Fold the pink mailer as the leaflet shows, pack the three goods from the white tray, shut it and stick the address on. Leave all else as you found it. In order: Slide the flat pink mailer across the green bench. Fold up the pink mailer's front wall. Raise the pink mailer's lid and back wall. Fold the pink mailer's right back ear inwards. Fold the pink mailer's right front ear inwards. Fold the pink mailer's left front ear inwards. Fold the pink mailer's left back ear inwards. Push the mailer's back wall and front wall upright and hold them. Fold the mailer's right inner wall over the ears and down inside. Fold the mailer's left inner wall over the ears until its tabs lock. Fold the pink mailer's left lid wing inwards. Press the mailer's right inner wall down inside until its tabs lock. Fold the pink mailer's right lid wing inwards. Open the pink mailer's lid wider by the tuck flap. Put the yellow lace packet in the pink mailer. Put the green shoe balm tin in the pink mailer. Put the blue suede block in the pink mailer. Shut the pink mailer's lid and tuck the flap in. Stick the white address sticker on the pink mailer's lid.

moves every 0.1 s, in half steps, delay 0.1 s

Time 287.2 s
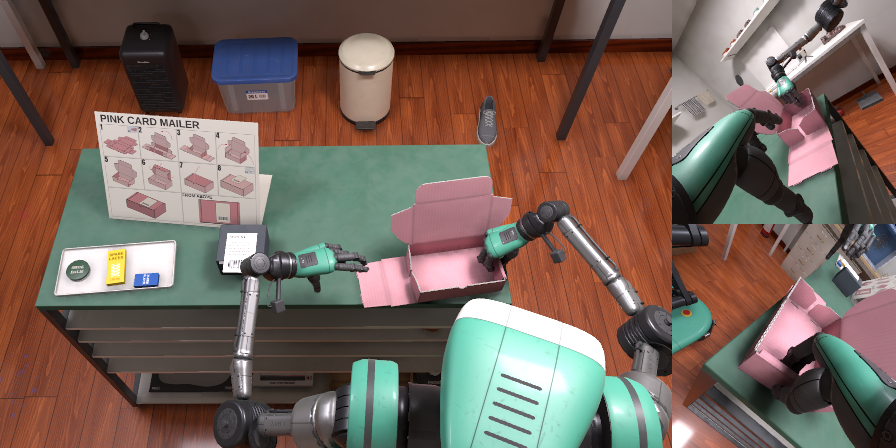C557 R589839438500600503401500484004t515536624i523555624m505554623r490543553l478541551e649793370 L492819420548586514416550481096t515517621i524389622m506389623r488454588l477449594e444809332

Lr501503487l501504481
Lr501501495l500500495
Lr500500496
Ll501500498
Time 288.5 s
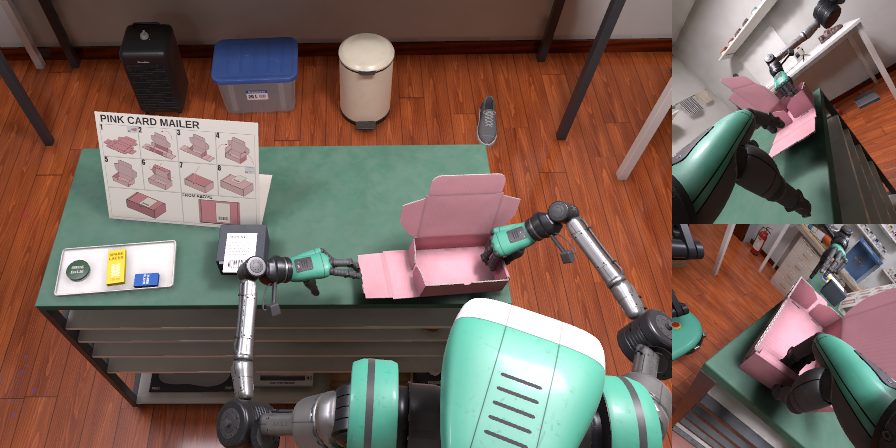C557 R591839438486599501402486484004t515536624i523555624m505555623r490543553l478541551e649795369 L489826421549586513416551482096t515512623i523394624m506393625r490460566l479461560e445811332

R508510499490502519500 L494526499
R506510499492500513500 L496520500
hold
L508504503
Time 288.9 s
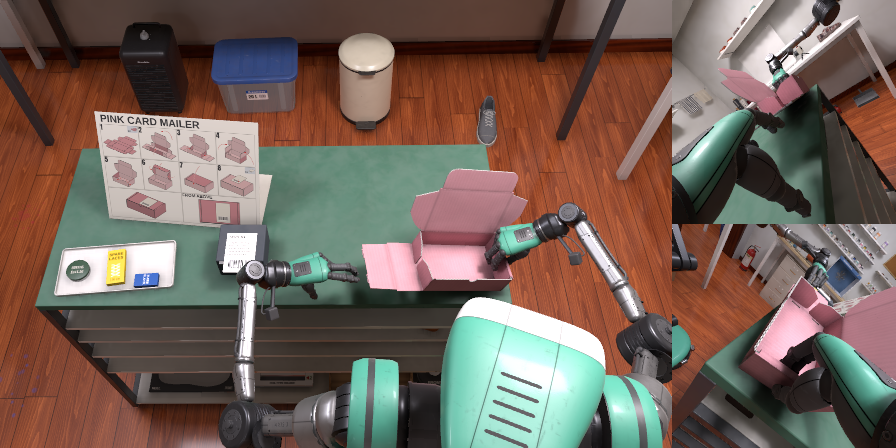C557 R592839438474597499405475484004t515537624i523556624m505555623r490543554l478541551e649797367 L488831420549586514416550482096t515512623i523394624m506393625r490460566l479461560e446812331

L526506505
L540510507
L543510507e506504505
L534506506
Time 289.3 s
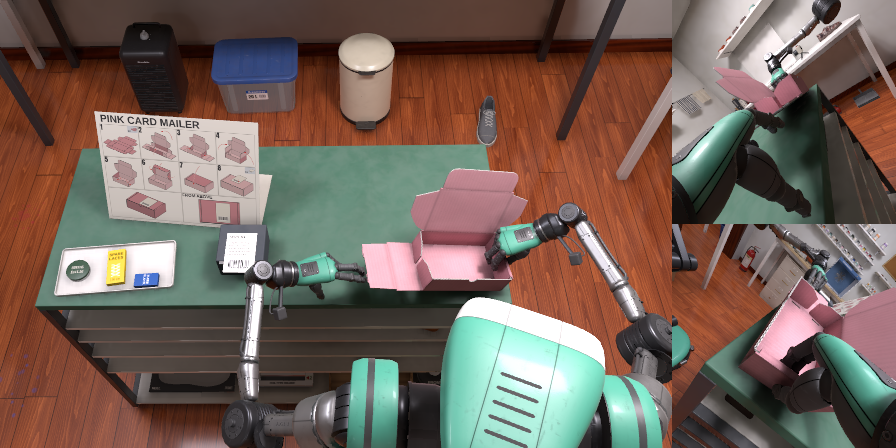C557 R592839438474597499405474484004t515537624i523556624m505555623r490543554l478541551e649797367 L493832421549586513416550481096t515512623i523394624m506393625r490460566l479461560e447813332

L516504502
R500508498
R500508498496500500500
L500500500
hold
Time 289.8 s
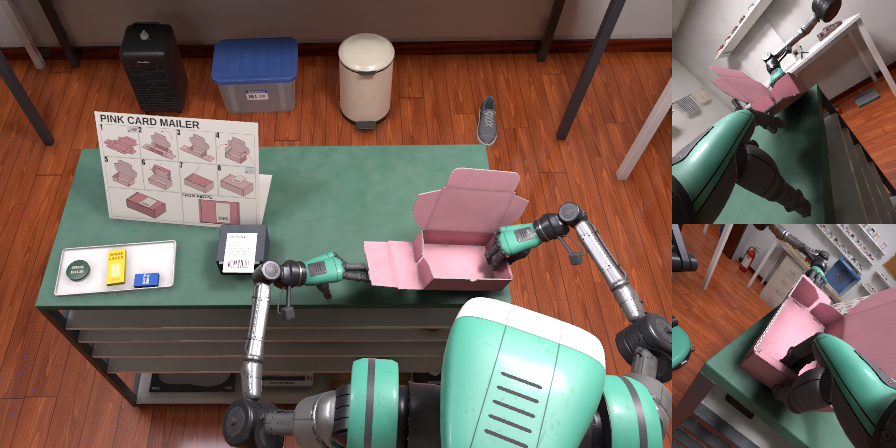C557 R592839438474597498405474484004t515537624i523556624m505555623r490543554l478541551e649797367 L496833422549586513416550481096t515512623i523394624m506394625r490460566l479461560e447813332

hold
L500500500
L500500498
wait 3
R498510498497500494500 L504498500501500494500
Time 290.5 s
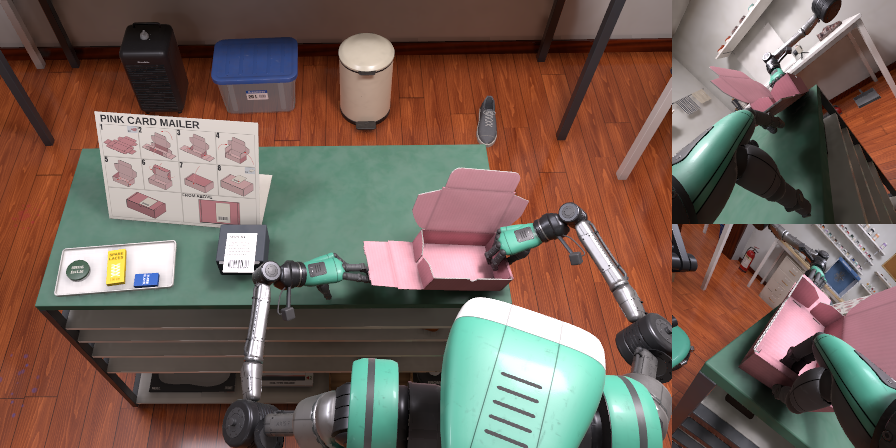C557 R592839438474597498405474484004t515537624i523556624m505555623r490543554l478541551e649797367 L496833421549586513416550481096t515512623i523394624m506394625r490460566l479461560e447813332

R494510497497500488500 L510498501501500488500t500498501i500502501m500503500
R492512497498500484500 L516498502502500486500t500496501i500504501r500500499l500500499
R492512497500500484500e501488508 L520498504501500488500t500491503i500508503m500505501r500500498l500500498
R492514497500500484500 L522496504501500488500t500479504i500515502m500511501r500500497l501500497
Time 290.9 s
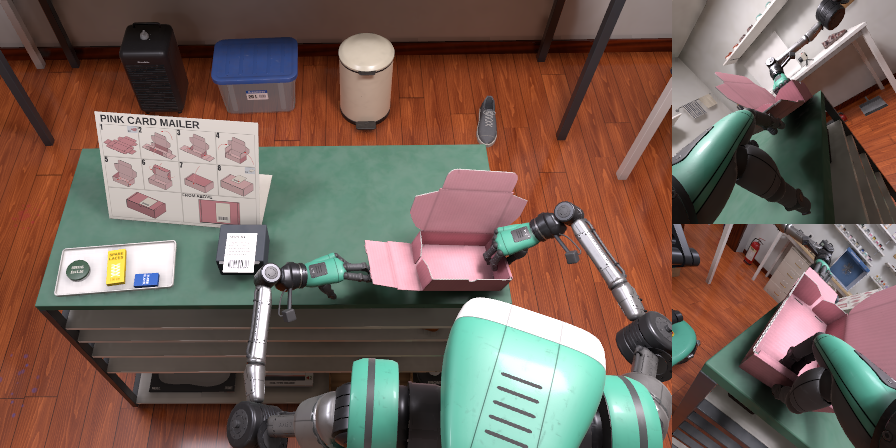C557 R591839438482598499403482485004t515537624i523555624m505555623r490544554l478541551e649796368 L499832422555582514420557482096t515509624i523397625m506397625r490460566l479461560e449815332

R492514497500500484500 L524496505501500490500t500477504i500514502m500512501r500500497
R492516497500500484500 L528496505501500492500t501474502i499514501m500513500r500500497l501499497
R492516497500500482500 L529496507501500492500t501478499i499511500m500511499r500500497
R490518497500500482500 L533496508t501483497i499510499m500509499r500500497l500500498
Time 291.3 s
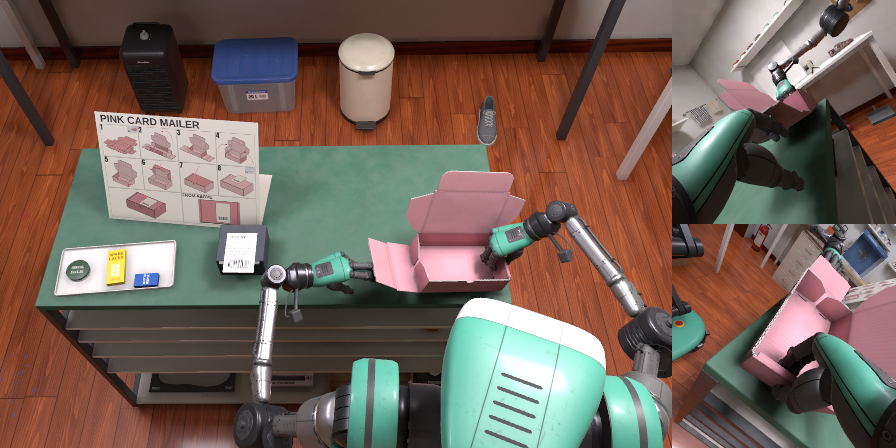C557 R591839438492600500401492485004t515536624i523555623m505554622r490544555l478541551e649793369 L504831422560578515424562482054t516482628i523414628m506411626r490460562l479461556e452818332

R492520497500500482500 L537492508t500493497m500505499r500500497l500500498
R494520497500500486500 L547478509497500508500t499510498i501503498m500509500r500499504l500500504
R496520498499498490500 L555464510496500516500t499518499i501496499m500502500l500500505
L561464513496500514500t499522499i501489499m501494500
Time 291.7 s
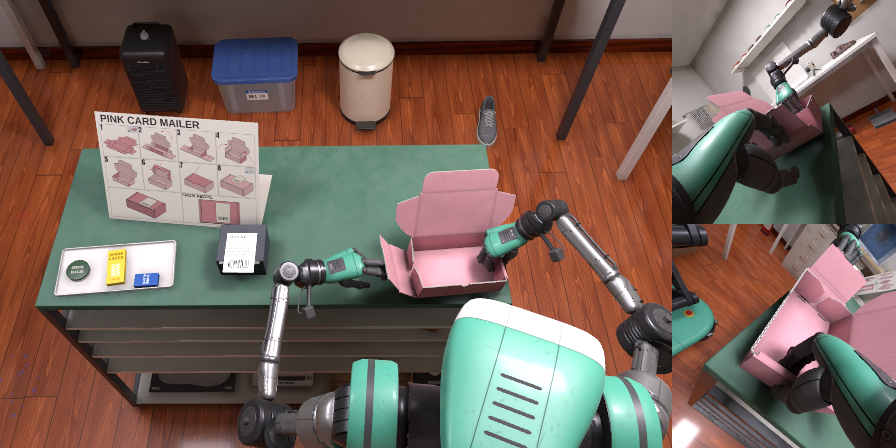C557 R589839438503600502401503485004t515536624i523555623m505554622r490544555l478541551e648792371 L512828423559579514423561482039t516476625i523423626m506421625r490460562l479461557e454819334

L561474511m501489500r500500502
L559482511m500489500
L557488511m500492500
L555494510500500504500m500494500e509500525
